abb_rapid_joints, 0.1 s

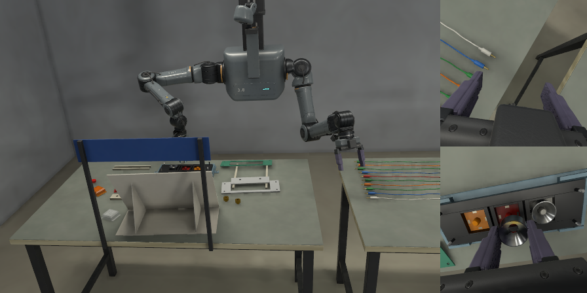R joints 89 80 -109 127 -74 -12 -45, 317 -380 88, -1 0 -100, 1 -100 0, 42. L joints 19 6 20 105 -4 -100 3, 554 435 150, 39 15 -91, 34 -94 0, 94. Torso joints 427. Base. Camera 2129 104 958, -90 -14 -40, -12 99 -7
T_ROB_R: MoveAbsJ [89.1,79.7,-109.5,126.7,-74.0,-11.9,-45.0], vmax, fine, tool0;
T_ROB_R: g_MoveTo 41.6;
T_ROB_L: MoveAbsJ [18.8,6.0,20.3,104.7,-4.2,-99.5,2.8], vmax, fine, tool0;
T_ROB_L: g_MoveTo 94.0;
Set_torso [427.2];
Set_base [0.0,0.0,0.0];

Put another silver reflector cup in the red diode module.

T_ROB_R: MoveAbsJ [86.6,77.1,-110.4,124.9,-70.8,-13.8,-44.7], vmax, fine, tool0;
T_ROB_R: g_MoveTo 33.5;
T_ROB_L: MoveAbsJ [18.7,5.9,20.4,104.7,-4.2,-99.5,2.7], vmax, fine, tool0;
